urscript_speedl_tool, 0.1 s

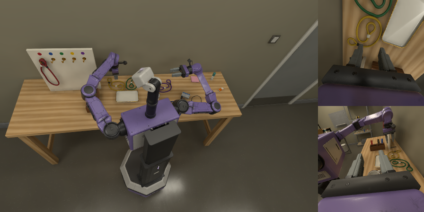R 214 977 1010, -97 6 -25, -25 0 97, 42. L -240 1113 1061, -2 99 12, 23 12 -97, 42. Base. Camera 1283, 9 82 57, 99 -11 0

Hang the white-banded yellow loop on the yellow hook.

speedl(in_tool([0.000, 0.000, 0.000, 0.00, 0.00, 0.00]), a=5) # right
rq_move(141) # right
speedl(in_tool([0.012, -0.036, 0.117, -0.10, -0.02, 0.28]), a=5) # left
rq_move(140) # left
set_base([0.000, 0.000, 0.00])
